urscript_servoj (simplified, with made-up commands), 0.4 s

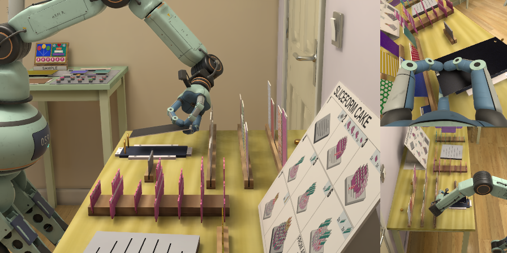R joints 0 52 78 -61 78 -84, 514 -219 78, -23 -86 -46, -59 49 -64, 2, tips 0 -10 133, 9 4 133, -7 4 144. Torso joints 258. Base. Camera 602 -1570 463, -5 96 -27, 100 5 -2
servoj([0.0046, 0.9107, 1.3666, -1.0730, 1.3689, -1.4745])
rq_move(251)
set_thumb([0.000, -0.010, 0.133])
set_index([0.009, 0.004, 0.133])
set_middle([-0.007, 0.004, 0.144])
set_torso([0.258])
set_base([0.000, 0.000, 0.0000])

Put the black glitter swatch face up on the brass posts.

servoj([0.0058, 0.8362, 1.5192, -1.0982, 1.3123, -1.3687])
rq_move(255)
set_thumb([0.000, -0.009, 0.133])
set_index([0.008, 0.004, 0.133])
set_middle([0.000, 0.000, 0.139])
set_base([0.000, 0.000, -0.0003])
